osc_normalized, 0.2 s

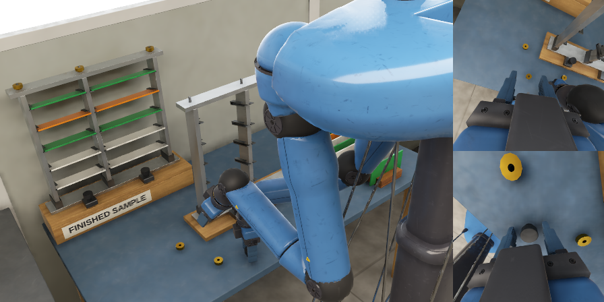R 414 102 18, 0 0 -100, 93 -37 0, 56. L 416 231 232, 58 3 -81, 15 -99 7, 48. Base. Camera -483 733 1074, 72 -46 -52, -58 -81 -7

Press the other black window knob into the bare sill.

[0.002, -0.002, 0.003, 0.000, 0.000, 0.000, 0.65, 0.000, 0.000, 0.000, 0.000, 0.000, 0.000, -0.03, 0.000, 0.000, 0.000]
